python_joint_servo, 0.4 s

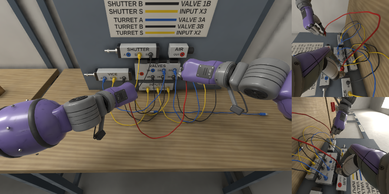R joints 87 66 -67 124 46 -29 -24, 554 -143 255, 83 0 -56, 12 98 17, 2, tips 14 35 124, 16 58 125, 6 45 64, -10 42 57. L joints 78 50 -74 126 5 -49 7, 541 78 174, 80 17 -57, -31 94 -16, 2, tips 15 -34 124, 16 -57 126, 7 -45 64, -10 -43 57. Torso joints 441. Base. Head 0 45. Camera 164 0 528, 71 0 -70, 0 -100 0
right.servo_j([1.518, 1.153, -1.171, 2.161, 0.801, -0.505, -0.420])
right.gripper.move(0.002)
right.move_thumb(0.014, 0.035, 0.124)
right.move_index(0.016, 0.058, 0.125)
right.move_middle(0.006, 0.045, 0.064)
right.move_ring(-0.010, 0.042, 0.057)
left.servo_j([1.361, 0.873, -1.284, 2.192, 0.093, -0.859, 0.118])
left.gripper.move(0.002)
left.move_thumb(0.015, -0.034, 0.124)
left.move_index(0.016, -0.057, 0.126)
left.move_middle(0.007, -0.045, 0.064)
left.move_ring(-0.010, -0.043, 0.057)
torso.move(0.441)
base.move(0.000, 0.000, 0.000)
head.move(0.000, 0.780)

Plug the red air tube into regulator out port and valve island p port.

right.servo_j([1.716, 1.079, -1.344, 1.820, 1.552, -0.339, -1.163])
right.gripper.move(0.000)
right.move_thumb(0.016, 0.040, 0.123)
right.move_index(0.017, 0.052, 0.123)
left.servo_j([1.512, 0.707, -1.397, 1.782, 0.296, -0.427, -0.073])
left.gripper.move(0.001)
left.move_thumb(0.017, -0.050, 0.119)
left.move_index(0.019, -0.041, 0.120)
left.move_middle(0.007, -0.045, 0.063)
left.move_ring(-0.010, -0.043, 0.056)
